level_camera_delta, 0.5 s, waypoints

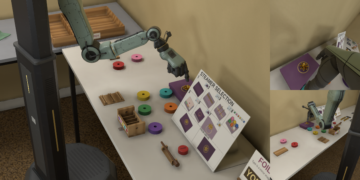R 228 1248 2021, 14 98 14, 71 0 -71, 70, tips 19 -4 149, 19 117 150, 8 53 89, -13 48 80. Base. Camera 1390, 0 55 83, 100 0 0

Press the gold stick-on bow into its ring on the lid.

R462481443524500477513t500491498i500508498m500500500r500500500 B501500500
